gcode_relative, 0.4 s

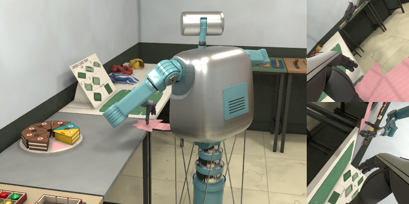R 485 -290 912, 92 19 -34, -20 98 0, 96, tips 15 -12 123, 21 106 124, 4 106 125. L 387 71 821, 5 -14 -99, -51 85 -14, 96, tips 15 9 122, 21 -106 124, 5 -107 126. Base. Camera -1181 1403 1598, 72 -62 -31, -65 -76 0

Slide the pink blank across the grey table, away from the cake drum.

T2 G91 G1 X-1.5 Y3.5 Z0.4 A-10.3 B7.2 C-1.7 S96.0
T2 M100 (thumb) 1.0 -0.1 0.5
